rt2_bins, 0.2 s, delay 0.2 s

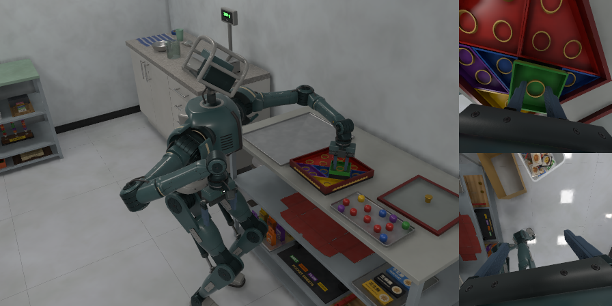R 298 -405 217, 0 -1 -100, -32 -95 1, 110. L 520 280 65, 0 0 -100, 98 20 0, 36. Base. Camera 900 -1314 1118, -44 73 -52, 87 49 -5

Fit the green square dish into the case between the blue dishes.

0 128 128 128 128 128 128 0 128 128 124 128 128 128 186 128 128 128
